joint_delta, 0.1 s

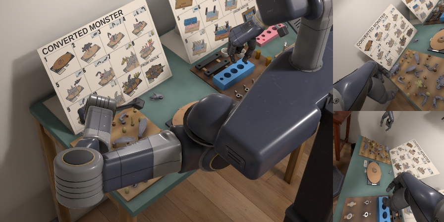R joints 75 44 -62 103 74 -95 -48, 415 -274 175, 1 0 -100, 50 86 0, 8, tips 15 30 125, 15 62 125, 6 44 75, -10 40 66, -22 39 60. L joints 72 100 -110 113 75 -34 26, 452 247 185, -1 0 -100, -92 40 1, 23, tips 15 -20 124, 16 -73 125, 6 -43 74, -10 -40 66, -22 -39 60. Torso joints 648. Base. Camera -402 787 1345, 50 -46 -73, -66 -75 1

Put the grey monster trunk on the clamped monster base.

R500501502501502498501499t500500500i500501500m500500499l500500500 L378473523426385412723500t500500500i500500500m500500501r500500501l500501500 T499 B500500500
